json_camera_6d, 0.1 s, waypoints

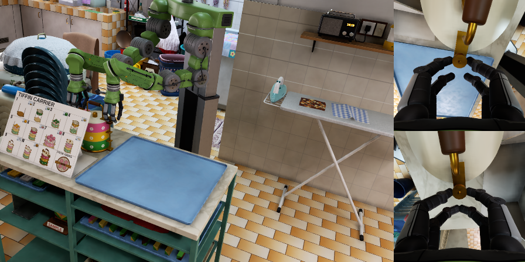R -596 -118 1740, -11 88 46, -44 37 -82, 21, tips 18 -18 146, 18 19 146, -18 5 142, -18 -6 142. L -404 -62 1680, -11 88 46, 24 -43 87, 23, tips 19 19 147, 18 -19 147, -18 -17 147, -18 18 147. Base. Camera 1761, 11 -88 -46
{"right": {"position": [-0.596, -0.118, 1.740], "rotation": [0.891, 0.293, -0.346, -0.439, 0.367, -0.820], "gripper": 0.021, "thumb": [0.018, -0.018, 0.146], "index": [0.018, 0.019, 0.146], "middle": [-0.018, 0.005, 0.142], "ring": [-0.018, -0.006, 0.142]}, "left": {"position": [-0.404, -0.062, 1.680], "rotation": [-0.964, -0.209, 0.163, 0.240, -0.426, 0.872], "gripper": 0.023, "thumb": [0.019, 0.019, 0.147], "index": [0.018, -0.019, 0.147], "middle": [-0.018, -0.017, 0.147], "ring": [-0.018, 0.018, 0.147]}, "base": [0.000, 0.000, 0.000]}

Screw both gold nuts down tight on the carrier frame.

{"right": {"position": [-0.596, -0.119, 1.740], "rotation": [0.891, 0.294, -0.347, -0.440, 0.366, -0.820], "gripper": 0.006, "thumb": [0.018, 0.008, 0.133], "index": [0.018, -0.018, 0.126], "middle": [-0.018, -0.017, 0.128], "ring": [-0.018, 0.017, 0.128]}, "left": {"position": [-0.404, -0.062, 1.680], "rotation": [-0.981, -0.169, 0.093, 0.159, -0.437, 0.885], "gripper": 0.006, "thumb": [0.019, 0.003, 0.139], "index": [0.018, 0.004, 0.135], "middle": [-0.018, 0.005, 0.135], "ring": [-0.018, -0.005, 0.135]}, "base": [0.000, 0.000, 0.000]}
